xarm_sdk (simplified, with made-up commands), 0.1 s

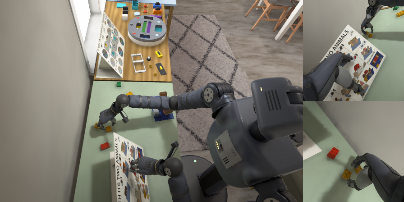R 566 -385 58, 0 0 -100, 99 14 0, 43, tips 15 18 124, 24 76 125, 6 76 125, -10 41 66, -21 39 60. L 420 -60 202, 0 0 -100, -82 57 0, 96, tips 15 12 123, 21 -106 124, 4 -106 125, -13 -107 122, -28 -104 102. Base. Camera 533 179 1159, -20 -52 -83, -96 25 8
right.set_servo_cartesian([565.6, -385.4, 58.0, 179.9, 0.0, 98.1])
right.set_gripper_position(381)
right.move_thumb(14.5, 17.8, 124.0)
right.move_index(23.8, 75.8, 125.1)
right.move_middle(6.4, 76.0, 124.8)
right.move_ring(-9.8, 40.6, 66.3)
right.move_little(-21.4, 38.8, 59.8)
left.set_servo_cartesian([420.4, -60.4, 201.6, -180.0, 0.0, -124.8])
left.set_gripper_position(850)
left.move_thumb(15.1, 12.0, 123.1)
left.move_index(21.1, -105.7, 124.2)
left.move_middle(4.0, -106.2, 125.3)
left.move_ring(-12.5, -106.9, 121.6)
left.move_little(-28.1, -104.4, 102.2)
base.move(0.0, 0.0, 0.0)

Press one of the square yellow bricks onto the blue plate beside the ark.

right.set_servo_cartesian([565.4, -385.4, 57.4, 179.8, 0.0, 98.0])
right.set_gripper_position(379)
right.move_thumb(14.7, 17.3, 124.1)
right.move_index(23.8, 75.1, 125.1)
right.move_ring(-9.9, 40.6, 65.7)
right.move_little(-21.2, 38.8, 59.8)
left.set_servo_cartesian([420.5, -60.5, 201.7, -180.0, 0.0, -124.8])
